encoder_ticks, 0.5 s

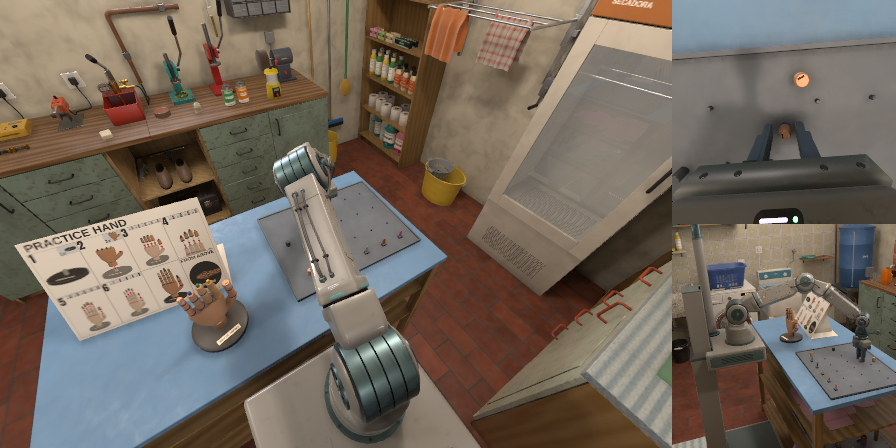R joints 7 67 -27 67 31 53 -38, 667 -231 28, 0 0 -100, -1 -100 0, 32. Torso joints 606. Base. Camera -8 110 777, 58 -35 -74, -51 -86 0
2126,2809,1741,2805,2402,2654,1620,32,606,0,0,2048

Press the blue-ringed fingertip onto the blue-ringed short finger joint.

2126,2808,1742,2808,2401,2653,1619,0,606,0,0,2048
